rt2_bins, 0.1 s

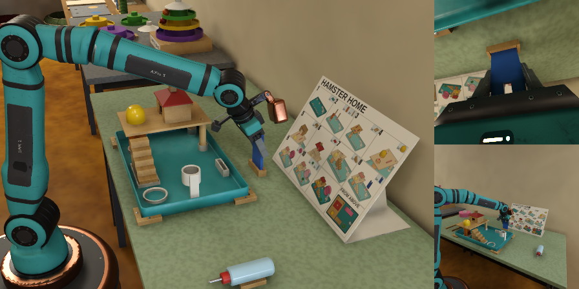R 631 -439 77, 40 -15 -90, 34 94 0, 59. Base. Camera -215 -1269 739, 56 68 -48, 77 -64 0

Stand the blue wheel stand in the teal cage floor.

0 124 131 138 128 128 128 147 128 128 128
